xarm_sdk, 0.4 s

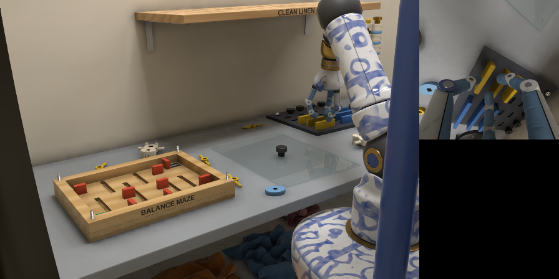R 513 -281 52, 13 0 -99, 99 -5 13, 33, tips 0 -25 147, 21 12 146, -21 12 146. Base. Camera -449 739 433, 81 -50 -32, -54 -84 -3
arm.set_servo_cartesian([513.2, -280.9, 51.8, 172.4, -0.6, 87.4])
arm.set_gripper_position(196)
arm.move_thumb(0.0, -24.7, 146.7)
arm.move_index(21.4, 11.8, 146.4)
arm.move_middle(-20.9, 12.0, 146.3)
base.move(0.0, 0.0, 0.0)

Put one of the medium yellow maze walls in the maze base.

arm.set_servo_cartesian([511.9, -282.7, 32.9, 179.8, -0.4, 87.7])
arm.set_gripper_position(133)
arm.move_thumb(0.0, -17.6, 146.7)
arm.move_index(16.1, 9.2, 146.4)
arm.move_middle(-15.8, 9.4, 146.4)
